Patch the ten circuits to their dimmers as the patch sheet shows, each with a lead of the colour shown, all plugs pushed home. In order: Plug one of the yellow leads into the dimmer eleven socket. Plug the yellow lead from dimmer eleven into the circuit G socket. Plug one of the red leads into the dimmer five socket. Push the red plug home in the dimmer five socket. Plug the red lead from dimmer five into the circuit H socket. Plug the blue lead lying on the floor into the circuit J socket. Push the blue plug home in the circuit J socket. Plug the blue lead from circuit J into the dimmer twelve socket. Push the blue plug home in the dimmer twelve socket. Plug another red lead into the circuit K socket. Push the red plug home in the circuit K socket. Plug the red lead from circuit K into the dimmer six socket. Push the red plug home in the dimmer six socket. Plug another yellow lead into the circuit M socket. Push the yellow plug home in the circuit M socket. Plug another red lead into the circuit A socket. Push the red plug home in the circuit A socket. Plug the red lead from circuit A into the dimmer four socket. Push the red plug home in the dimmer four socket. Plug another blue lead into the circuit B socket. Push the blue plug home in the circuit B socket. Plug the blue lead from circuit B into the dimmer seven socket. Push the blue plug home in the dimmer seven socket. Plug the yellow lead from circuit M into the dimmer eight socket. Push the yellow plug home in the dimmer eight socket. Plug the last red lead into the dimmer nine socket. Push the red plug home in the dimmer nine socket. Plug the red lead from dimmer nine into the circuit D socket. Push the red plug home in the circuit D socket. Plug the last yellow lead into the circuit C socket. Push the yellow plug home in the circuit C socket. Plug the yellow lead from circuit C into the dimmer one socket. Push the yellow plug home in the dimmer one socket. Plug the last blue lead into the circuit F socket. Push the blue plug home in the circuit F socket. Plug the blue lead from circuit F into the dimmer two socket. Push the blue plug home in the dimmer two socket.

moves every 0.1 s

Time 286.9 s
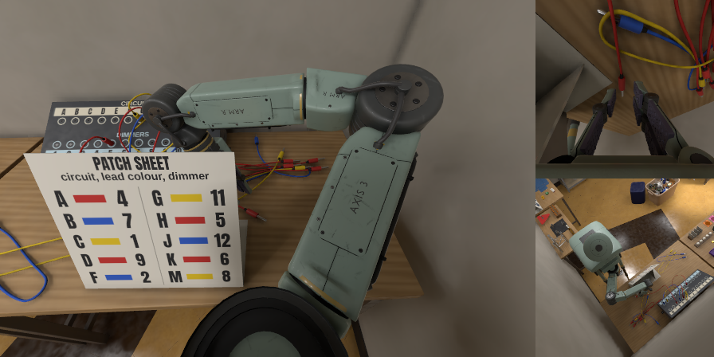C547 R480601334543590492554482582028e541535316 E498547

R504513493500502492500
R505515494500502489500
R506518496500503489500
R506519498500502491500
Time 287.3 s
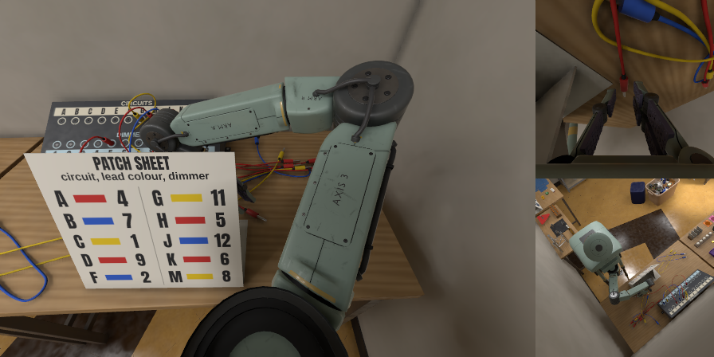C547 R483609332556582490554473580028e535535320 E498547

R506519501500501494500
R505517502
R503512502
R502508501500500501472
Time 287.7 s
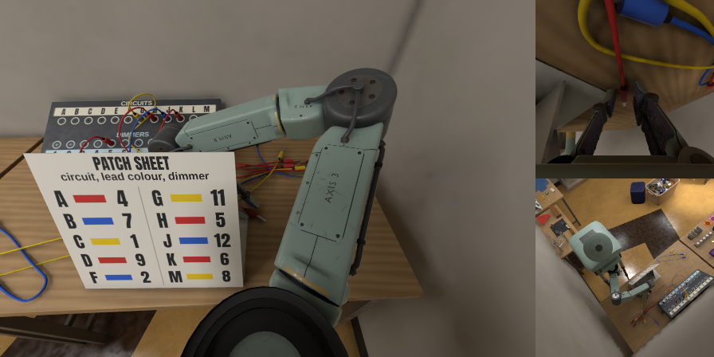C547 R484615332559580489553471580028e533539323 E498547

R500504500
R500504499
R500503500501500500500
hold
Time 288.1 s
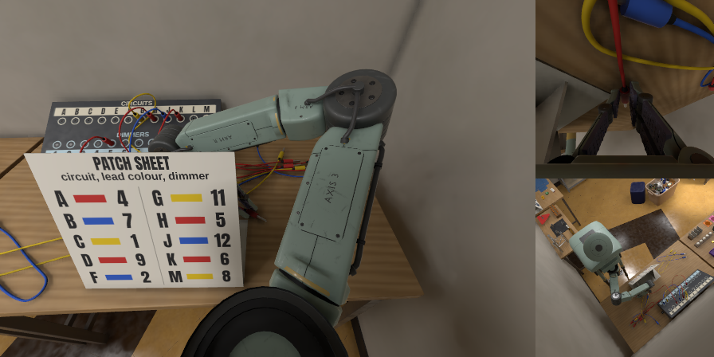C547 R484615332558581490554472579015e533539323 E498547

hold
R500497501
R500490503
R499477505
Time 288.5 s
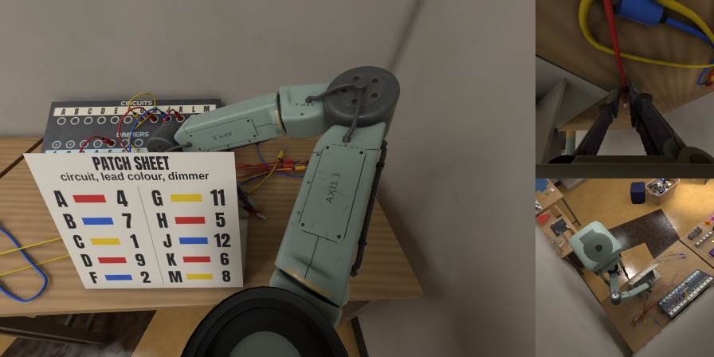C547 R484612333558581490554472579015e533538322 E498547

R498466508500501502500
R495457511501501507500
R493451514503502513500
R490451514505503518500
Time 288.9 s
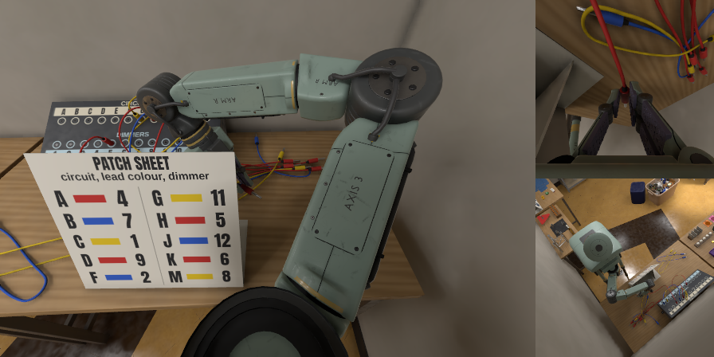C547 R481592338545589492559477577015e538531315 E498547

R488456513505504521500
R486462512506504524500
R485467511507505525500
R484469511507505526500
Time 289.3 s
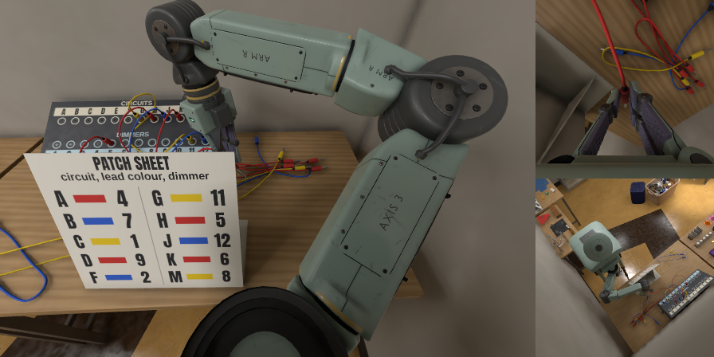C547 R475576343511599500570493571015e548530307 E498547

R483472510507505526500
R482473510508505526500
R481474509508505526500
R477472510508504526500
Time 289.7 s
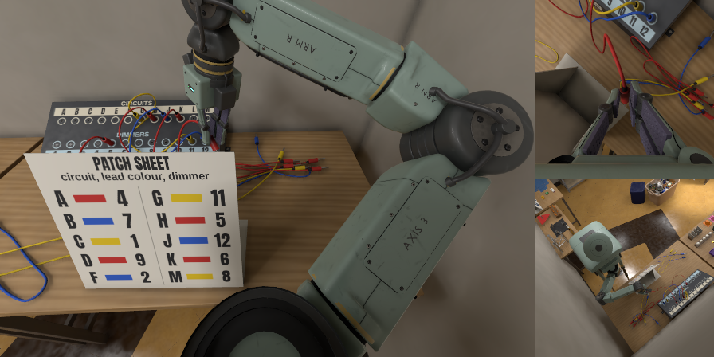C547 R467564347472595512574513566015e558538303 E498547

R474472511508503526500
R470472511508502526500e508526506
R466473511508500524500
R458473511509498523500
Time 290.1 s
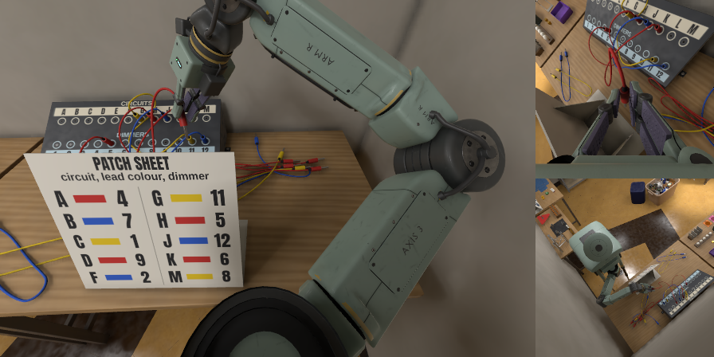C547 R453551353440577524567531568015e562548305 E498547

R454475511510496521500
R449479511512494517500
R445485511514493513500
R445492509517494508500
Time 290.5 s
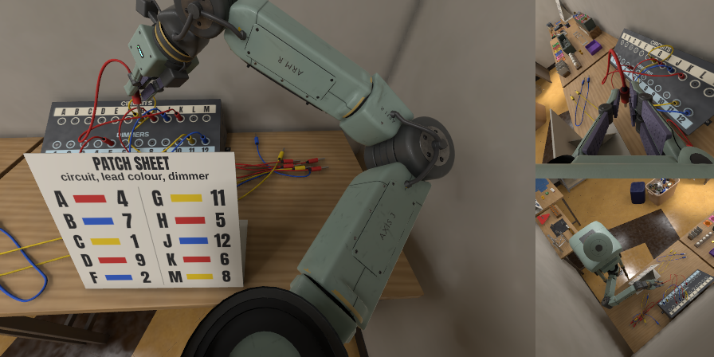C547 R431543358423556530553531579015e555552314 E498547

R446497508521495503500
R450503507525497500500
R457508506526498498500
R462512505526498496500e478486508
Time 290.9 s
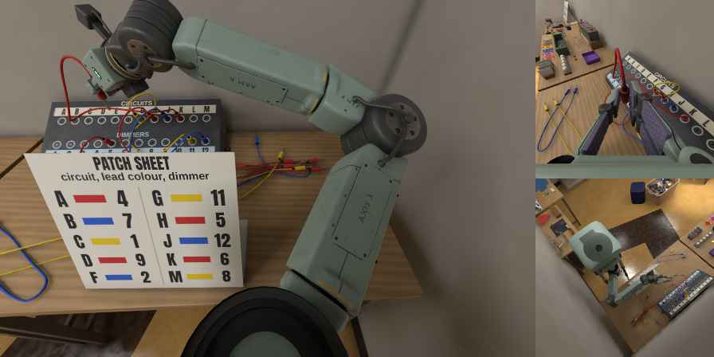C547 R410544361421544544549500587015e544547320 E498547

R463515505527498494500e476489510
R463521506527498494500
R464526507524498495500
R466534508519498496500
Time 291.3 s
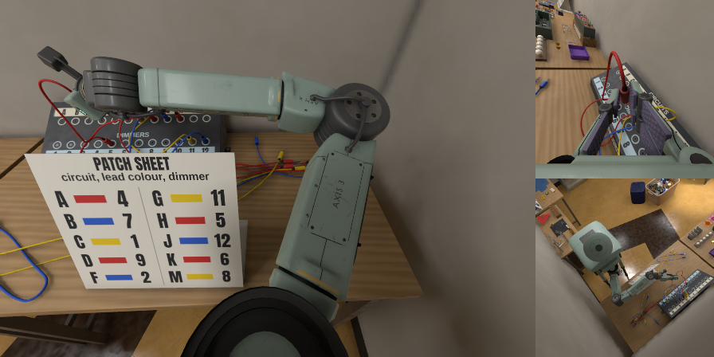C547 R394553364423531555544464582015e532545326 E498547

R472539510513499496500
R480538511507499498500
R489532510e489521509
R495524507501500499500
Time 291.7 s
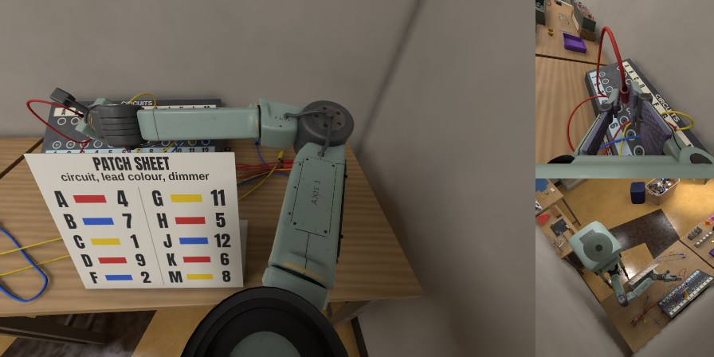C547 R386568368423528557542456579015e524555332 E498547

R498515505
R500509503
R500504502
hold
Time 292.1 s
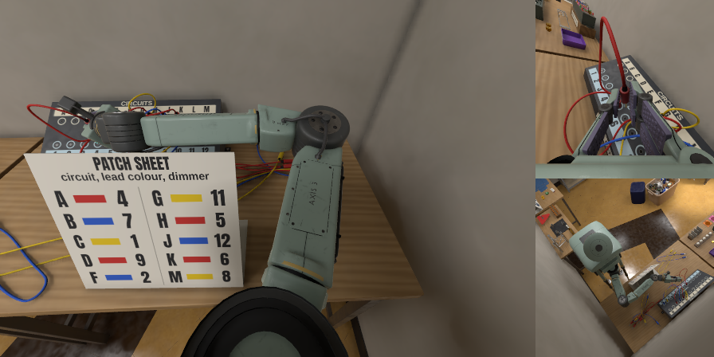C547 R386571370423528557542455579015e524558333 E498547

R500501500
hold
hold
R500503502
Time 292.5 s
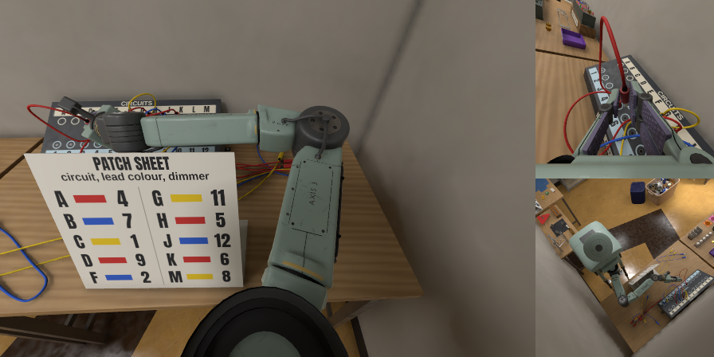C547 R386572370423529557542455579015e524558333 E498547

R500507505
R499512508
R499516510
R499519511
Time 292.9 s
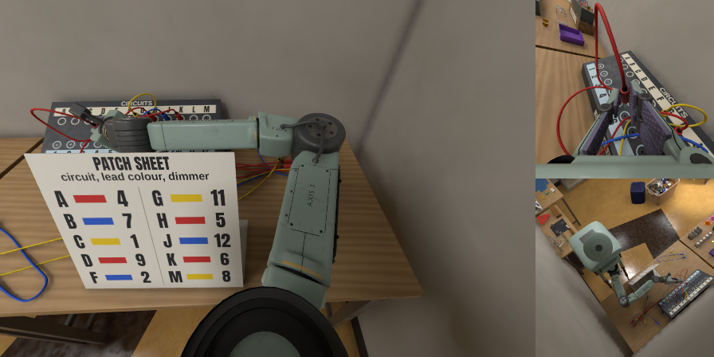C547 R386576373423529557542455579015e523562334 E498547

R499522512499500500500e500513502
R499521513
R500519511
R500516509
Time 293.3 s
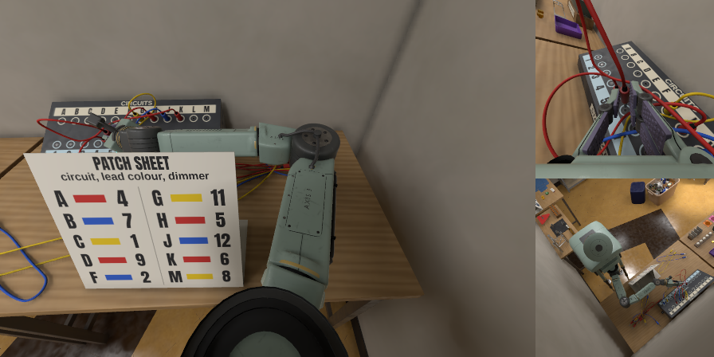C547 R386586379423529557542456579015e523568335 E498547

R500512507
R500510505
R500509505
R501510506
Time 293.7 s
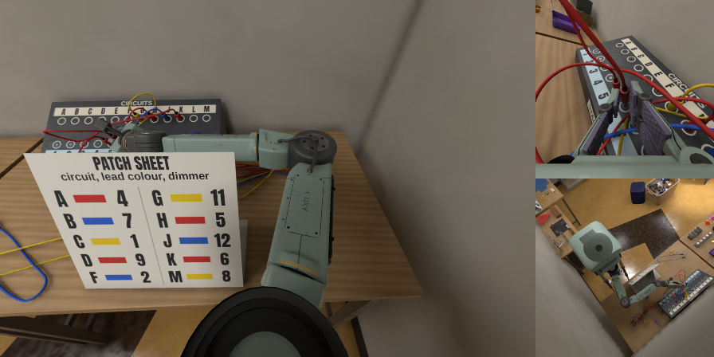C547 R386591381423529557542456579015e523573335 E498547

R501512507e501506500
R502513508
R503516509
R502513507
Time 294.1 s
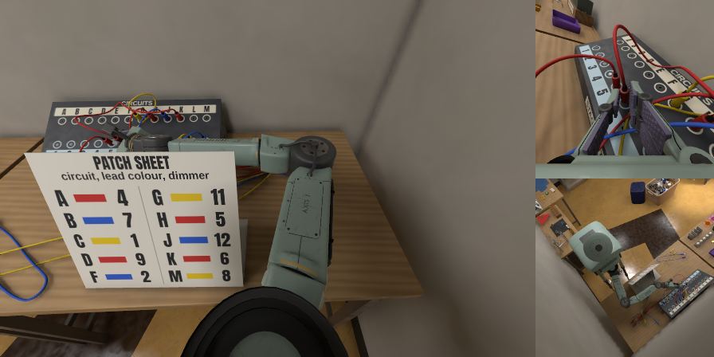C547 R386594383422527556541456579015e523576335 E498547

hold
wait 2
R501507504
R500503502
R500502501
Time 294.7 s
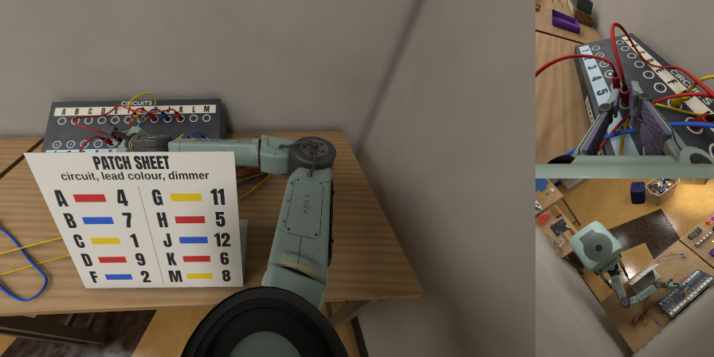C547 R386593383422528556542456579015e523576335 E498547

R500501500499501499510
R501501500500501499507
hold
R500499500
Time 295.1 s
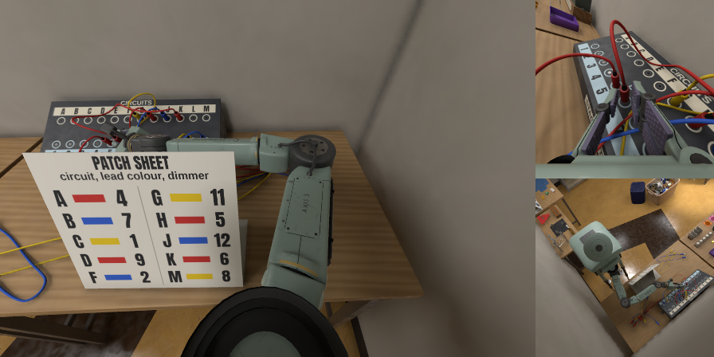C547 R386594383423529557542455579022e523575335 E498547

R499498499
R497492497
R494484494e495485501
R493480493e493481501
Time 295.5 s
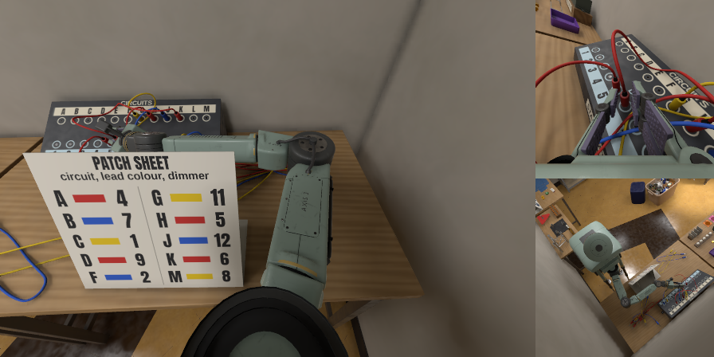C547 R385590381423529557542455579022e522572335 E498547

R493481493
R496489496
R499497498
hold
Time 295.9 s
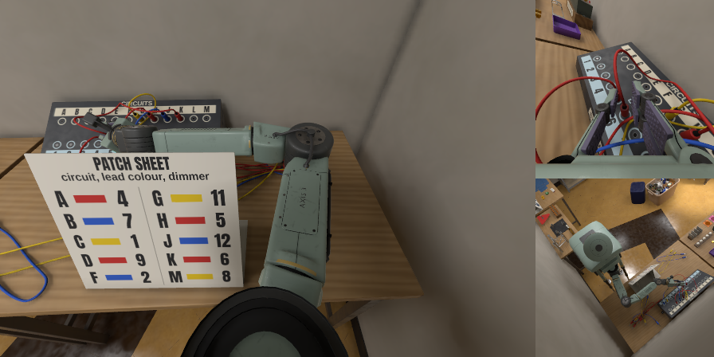C547 R383585379423529557542455579022e520568336 E498547

R500500500500500500488
hold
hold
hold
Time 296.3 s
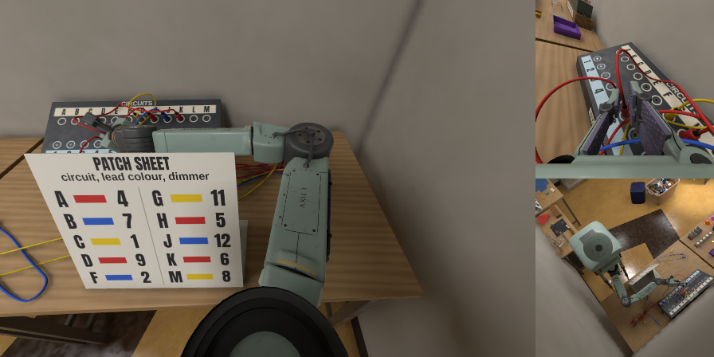C547 R383585379423529557542455579010e520568336 E498547

hold
R500503502
R501507504
R502510505
